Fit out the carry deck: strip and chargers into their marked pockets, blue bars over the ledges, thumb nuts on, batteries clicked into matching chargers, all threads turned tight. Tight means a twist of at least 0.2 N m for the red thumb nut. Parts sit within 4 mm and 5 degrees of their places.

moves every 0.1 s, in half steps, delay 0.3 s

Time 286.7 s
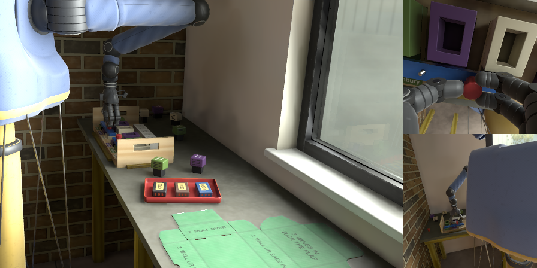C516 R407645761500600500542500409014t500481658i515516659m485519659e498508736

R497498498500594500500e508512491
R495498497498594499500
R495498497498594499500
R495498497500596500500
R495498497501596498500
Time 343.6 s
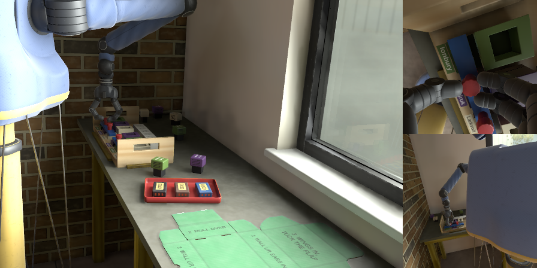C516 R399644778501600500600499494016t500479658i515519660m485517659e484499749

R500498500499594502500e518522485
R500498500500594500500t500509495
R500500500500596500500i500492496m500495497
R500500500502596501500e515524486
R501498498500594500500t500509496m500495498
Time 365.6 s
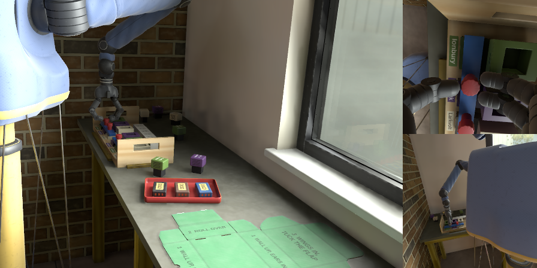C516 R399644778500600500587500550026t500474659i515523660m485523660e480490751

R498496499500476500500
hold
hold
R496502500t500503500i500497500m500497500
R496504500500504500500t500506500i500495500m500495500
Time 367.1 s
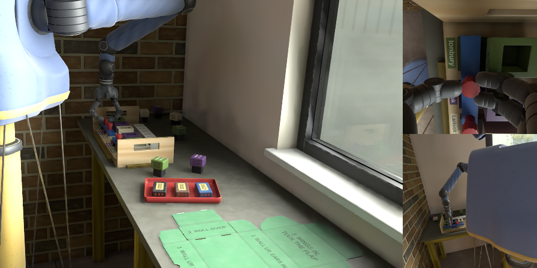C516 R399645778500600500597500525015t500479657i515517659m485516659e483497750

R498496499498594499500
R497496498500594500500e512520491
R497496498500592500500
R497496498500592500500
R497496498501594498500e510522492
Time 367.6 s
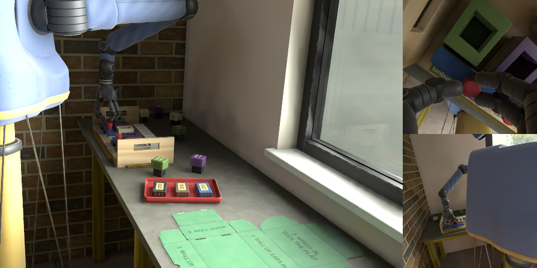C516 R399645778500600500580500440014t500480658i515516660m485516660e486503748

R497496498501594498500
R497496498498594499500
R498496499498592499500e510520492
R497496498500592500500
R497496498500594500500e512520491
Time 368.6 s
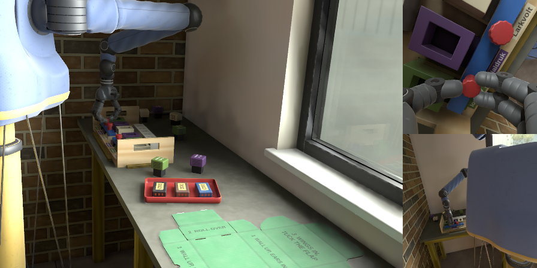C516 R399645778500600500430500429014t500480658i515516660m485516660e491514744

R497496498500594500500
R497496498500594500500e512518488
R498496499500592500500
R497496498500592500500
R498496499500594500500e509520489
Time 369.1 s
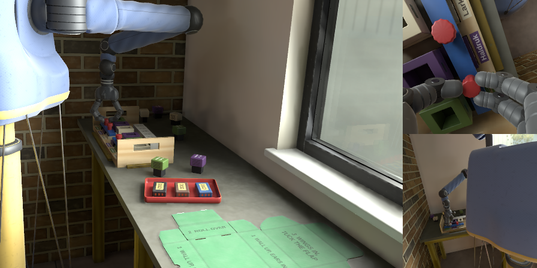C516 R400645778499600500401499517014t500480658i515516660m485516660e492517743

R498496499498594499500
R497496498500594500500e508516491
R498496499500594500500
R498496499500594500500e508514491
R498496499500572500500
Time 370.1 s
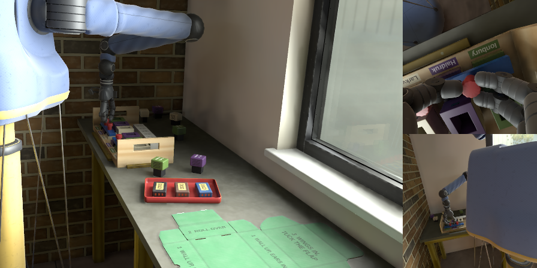C516 R399645778500600500507500600014t500480658i515516660m485516660e494525740

Rt500499500i500501500m500501500
Rt500498500i500502500m500502500
Rt500497499i500503499m500503499
Rt500496500i500505500m500505500
Rt500493501i500509499m500508500
R497498498t500496500i500509499m500506500
Rt500499500i500505500m500505500
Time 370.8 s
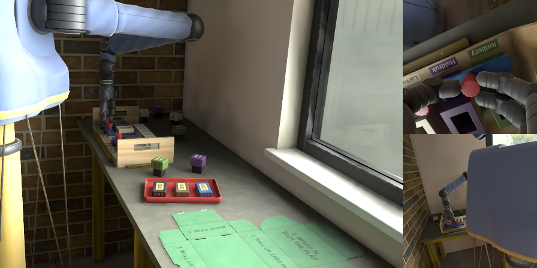C516 R399645778500600500507500600020t500476658i515519660m485519660e494525740

Ri500501500
Rm500502501
Ri500499500m500502501
R498494499
R498476499e502466501
R497454498m500500501e499430506
R496430500m500499500
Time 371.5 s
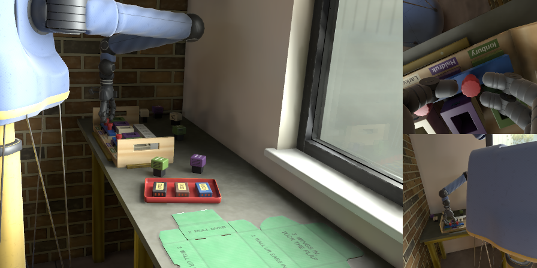C516 R399645778500600501508500600031t500473658i515526660m485526660e494525740

R497422498e504442493
R498434499e500432496
R498454499e493434500
R497476501e496462500
hold
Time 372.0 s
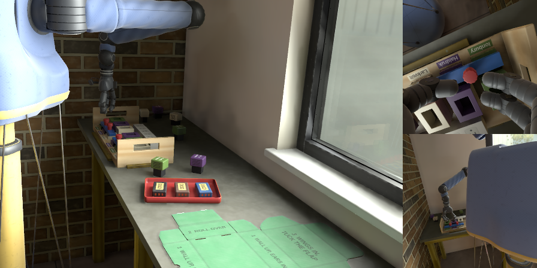C516 R399631778500600501508499600031t500473658i515526660m485526661e494510741

hold
hold
Rt500500501i500500501
Rt500492509i500508508m500508508
Rt500471519i500529518m500529518
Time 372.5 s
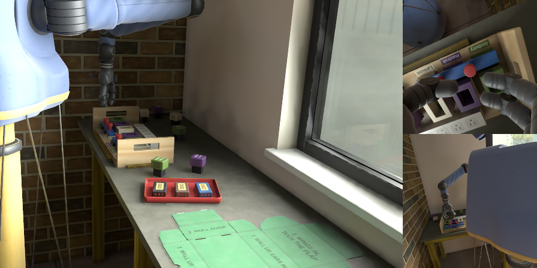C516 R399625778500600501508500600031t500473658i515526660m485526660e492501741

Rt500454519i500545518m500545518
Rt500450510i500550510m500550510
hold
Rt500478497i500517499
Ri500510498m500510498
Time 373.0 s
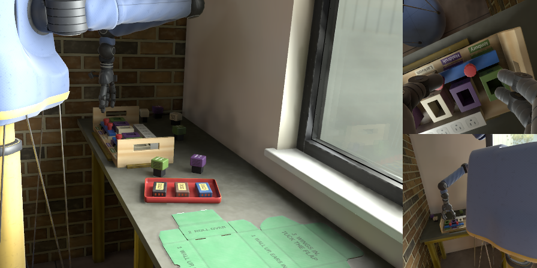C516 R399625778500600500508500600100t500438679i515561679m485561679e492501741

hold
R498494499500498500500t500505500i500496500m500497499
R503478507500494500500t500512500i500488500m500489500
R509466520500488500500t500511500i500488500m500489500
R518470536500478500500t500510499i500490499m500490499
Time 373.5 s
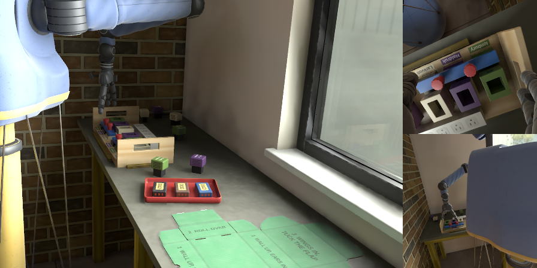C516 R399625778500600500507500600152t500408677i515589678m485590678e492501741

R526480551500468500500t500508499i500489499m500490499
R529488557500464500500t500507500i500489500m500489500e503488495
R530494558501464498500t500506500i500488500m500488500e497488501
R530498558501464498500t500507500i500487500m500488500e496490502
R530500555501464498500t500507500i500488500m500488500
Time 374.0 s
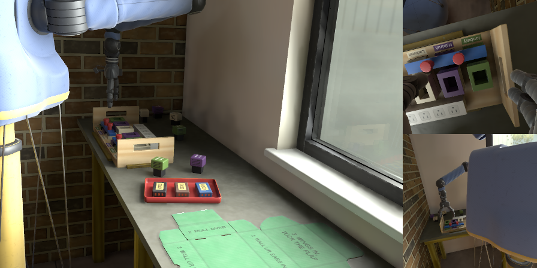C516 R405619787499600500487500599124t500425677i515570678m485572678e494497739

R530500555503464499500t500508500i500488500m500488500
R529502557502464501500t500508500i500488500m500488500
R530504558502464501500t500509500i500489500m500488500e489498510
R530502558501464498500t500510500i500495500m500495500
R531500556501464498500t500510500i500496500m500495500
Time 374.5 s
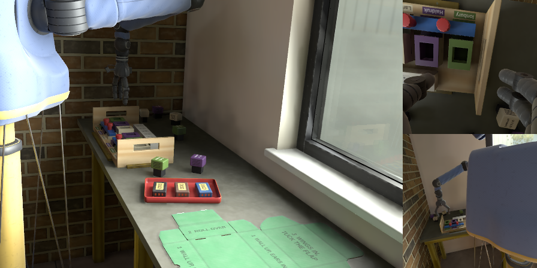C516 R414620804499600500453500589096t500435677i515553678m485554678e492494740

R529502557503464499500t500510500
R530502555503464499500t500505500i500499500m500499500e485496514
R530502555503464499500t500507499i500493499m500493499e480494518
R530500558503464499500t500503500i500499500m500499500e480496518
R529502557501464498500t500507499i500495499m500495499e474500524
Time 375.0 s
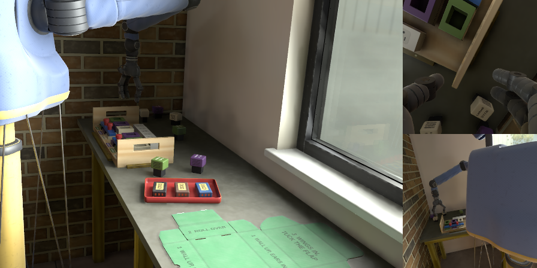C516 R423621820499600499426500567073t500449677i515544678m485545678e488493744

R530500558501464498500t500502500i500503500m500502500e475500522
R531502556501464498500e471500525
R530502555503464499500i500503501e471502525
R530502555503464499500e467504527
R530500555501464498500e464506529
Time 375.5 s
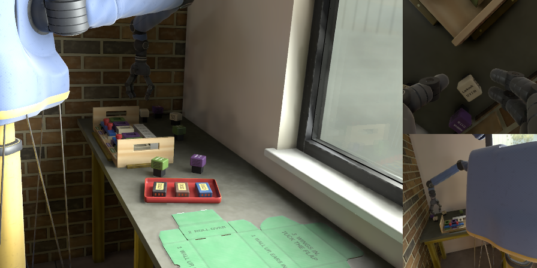C516 R431622835499600499408500540062t500456676i515540677m485541677e482490750

R530502558501464498500e460510532
R530502558503464499500e461520533
R530504555503464499500e464532532
R531504556501464498500e459536533
R529508557501464498500e456544534
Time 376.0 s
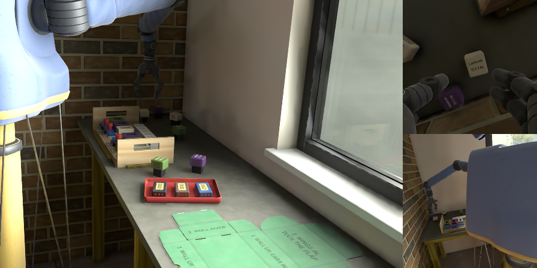C516 R442624853499600499400499503066t500455676i515543678m485543678e472490757

R528518554503466499500e452552537
R525524548503470499500e450560535
R516530531501478498500e465564528
R510530515502488497500
R501516505
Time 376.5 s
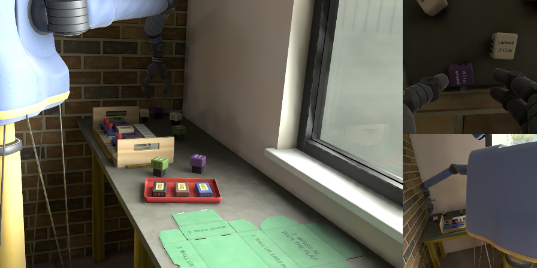C516 R451628869499600499405499469066t500455676i515543678m485543678e462499765

hold
hold
hold
R498514499500498500500
R498530499500496500500
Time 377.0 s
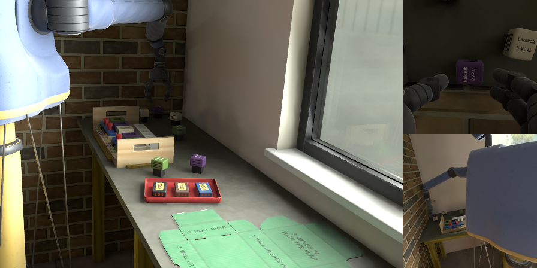C516 R453633873500600499408500461066t500455676i515543678m485543678e457507769

R497540498500494500500
R497540498502494501500
R496532495
R497520498
R498514499
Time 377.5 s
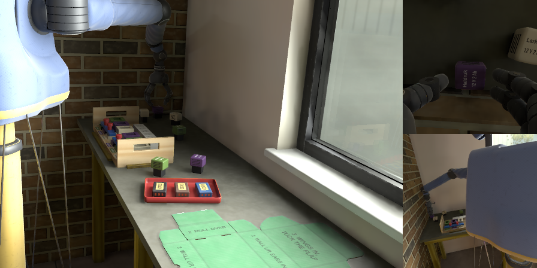C516 R453639873500600499409499459066t500455676i515543678m485543678e456511769

R498512496
R498506496
R497500498
hold
hold
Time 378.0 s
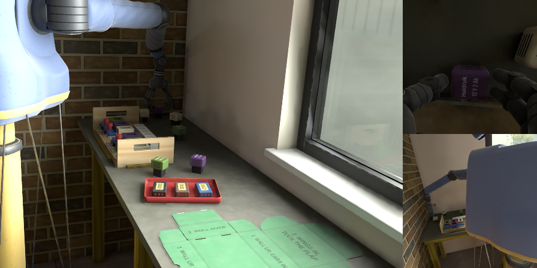C516 R453646873499600500409499458066t500455676i515543678m485543678e456516770

hold
hold
hold
R498496496
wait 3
Rt500505500i500495500m500495500
R497496498
Rt500505500i500495500
Rt500505500i500495500m500495500
Rt500505500i500495500m500496500
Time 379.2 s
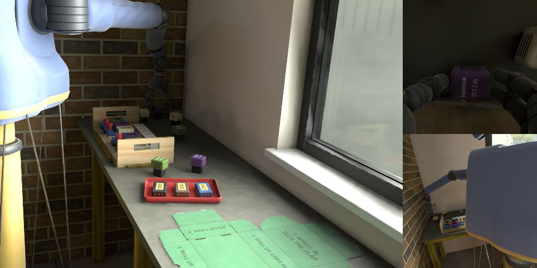C516 R453646873499600500409499458065t500455676i515543678m485543678e456516770

Rt500505500i500495500m500496500
Rt500501500i500499500m500501500
Rt500510498i500492498m500493499
Rt500521493i500483495m500484496
Rt500530490i500477493m500477494
R498484496
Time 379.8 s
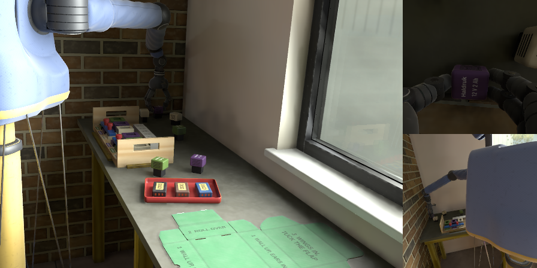C516 R452646873499600500409499458051t500463677i515536678m485537678e456516770

R498462496t500529490i500476493m500477494
R498436496
R496412491
R491398480
R486396466e523434481
R480408448e534434471
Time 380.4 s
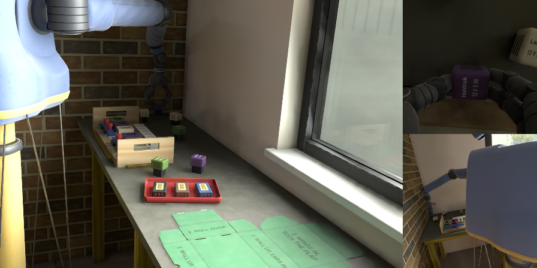C516 R452641873499600500409500458048t500465676i515535678m485535678e458511768

R472428430e547444461
R467452415497502501500
R464472406
R461488399
R462492397e551492454
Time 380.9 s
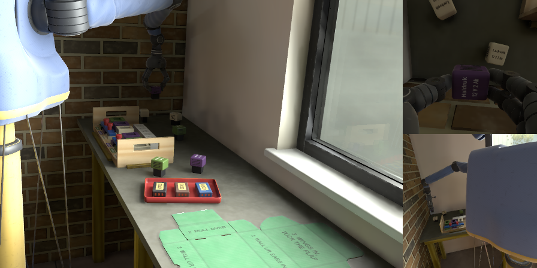C516 R448615861500600501409500458048t500465676i515535678m485535678e471491758

R462492397497502501500e546490455
R459492398e542494458
R459494398e538498460
R461494399496502502500e538502460
R461494399e534500462
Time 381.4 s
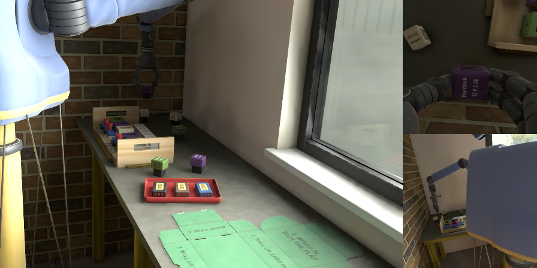C516 R440611837500600501409500459048t500465676i515535678m485535678e487485744

R461494399e532498463
R459494398e531502465
R460494396497502501500e527500467
R461500399e524508472
R461514402e523518477
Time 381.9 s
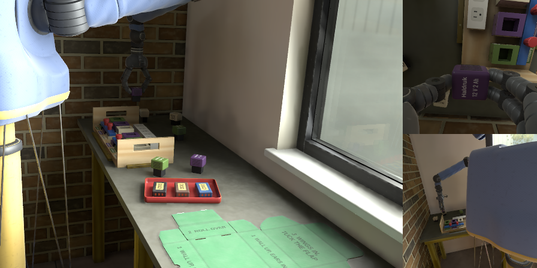C516 R430609810500600500408500460048t500465676i515535678m485535678e497483732

R466536414496502502500e517528487
R476560436e514540497
R483566459e505550508
R489554479e502542508
R495532492e503526502
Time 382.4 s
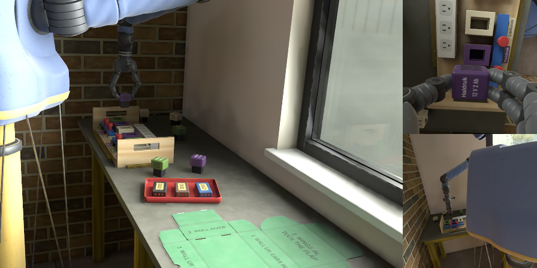C516 R419613780499600500408499462048t500465676i515535678m485535678e502485726

R498510496
hold
R497496498
hold
hold
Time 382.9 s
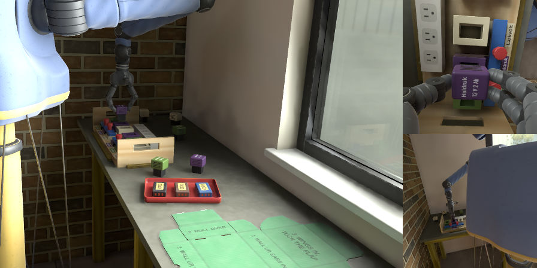C516 R417625775499600499408498462048t500465676i515535678m485535678e503493728

hold
R497498501
hold
hold
hold
R498506499502500501500
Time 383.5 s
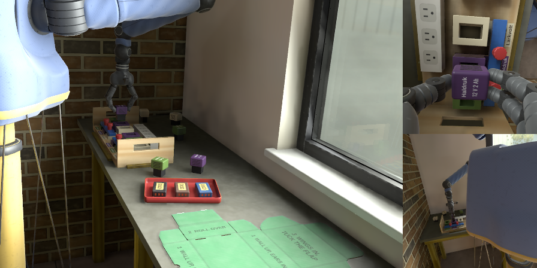C516 R417625775498600499408498462048t500465676i515535678m485535678e503493728

R501514498
R501516498503500499500
R500514500
R497514498500500500500
R497514498
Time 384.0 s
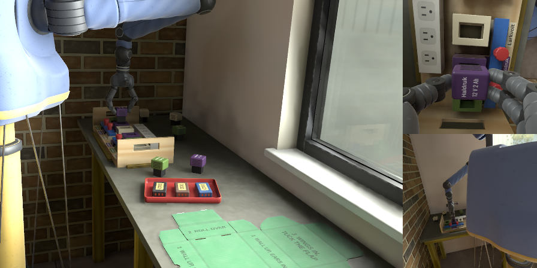C516 R418628775498600499408498462048t500465676i515535678m485535678e503495727

R498514499
R498514499
R497514498
R498516496
R498518496e498508503
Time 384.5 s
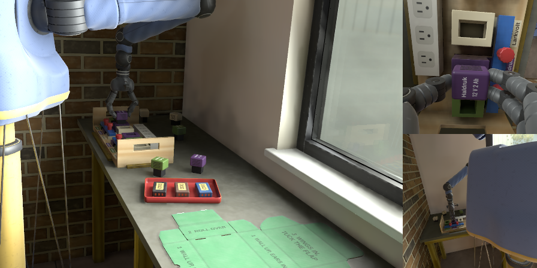C516 R418633775498600500408498462048t500465676i515535678m485535677e503499728

R497520498e502512501
R498520499e503518499
R499520497e503518499
R498516496
hold
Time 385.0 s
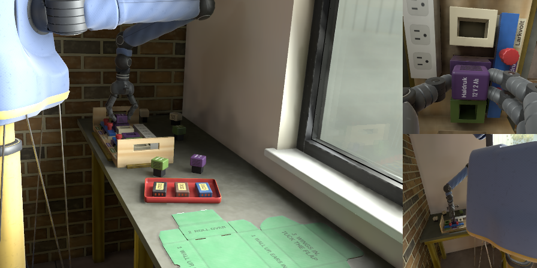C516 R418636775498600500408498462047t500465676i515535678m485535677e503501729

hold
R499506497
R499498497
R499496497
R498492496
hold
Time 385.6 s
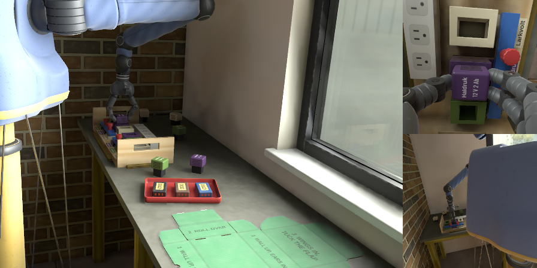C516 R418637775498600500408498462047t500465676i515535678m485535677e503501729

hold
Rt500515496i500488497m500488497
Rt500500499i500499500m500499500
Rt500499500i500501500m500501500
R498494499t500498500i500503500m500503500
Rt500497500i500504500m500504500
Rt500494500i500505500m500506500
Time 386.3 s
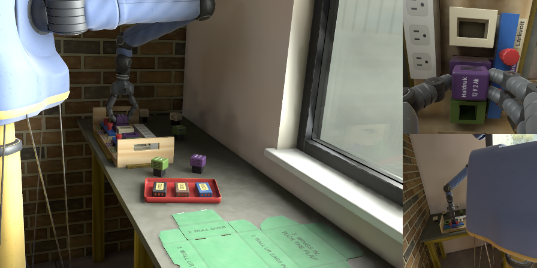C516 R418637775498600500408498462050t500463676i515536678m485536678e503501729

Rm500504500
hold
Rt500498501
hold
hold
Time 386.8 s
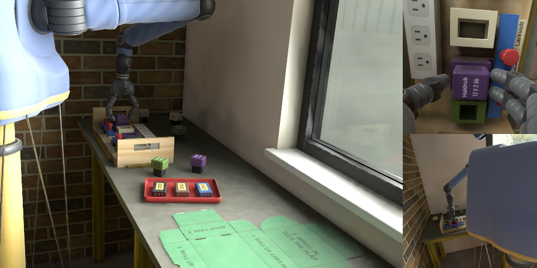C516 R418636775498600500408498462062t500457676i515542678m485542678e503501729

hold
R497476498t500499500i500502500m500501500
R497452501500502500500
R501438514500510500500e503462488
R506438532500522500500e497462493
R510454546498530499500
R512474554498534499500
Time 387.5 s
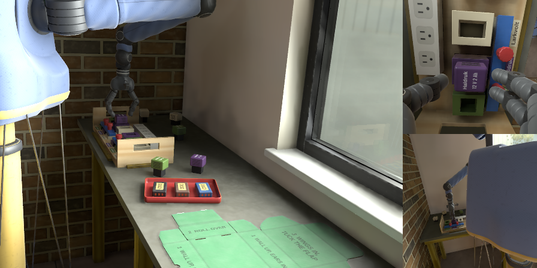C516 R418630776498600500407498463065t500455677i515543678m485543678e504498728

R512488557500536500500
R512492557500538500500
R511494556500538500500e488504516
R511494556500536500500
R511494556501536498500
